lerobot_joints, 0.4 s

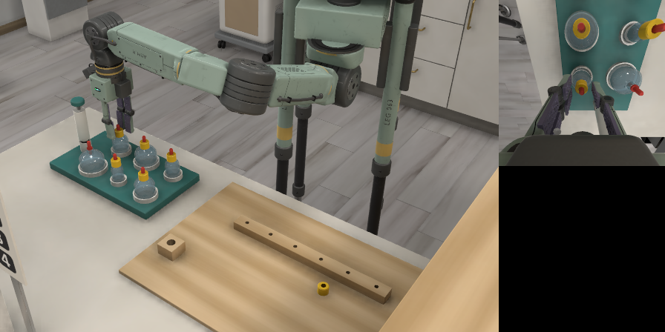R joints 15 110 85 94 69 93 0, 452 -468 92, 0 0 -100, 94 -34 0, 35. Torso joints 617. Camera 1576 190 883, -78 -23 -58, -28 96 0
{"j1.pos": 14.7, "j2.pos": 110.3, "j3.pos": 84.9, "j4.pos": 93.6, "j5.pos": 69.4, "j6.pos": 93.4, "j7.pos": 0.3, "grip.pos": 29, "t1.pos": 617.3}

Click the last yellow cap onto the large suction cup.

{"j1.pos": 10.6, "j2.pos": 113.7, "j3.pos": 80.1, "j4.pos": 93.8, "j5.pos": 65.5, "j6.pos": 97.4, "j7.pos": 2.0, "grip.pos": 29, "t1.pos": 617.2}
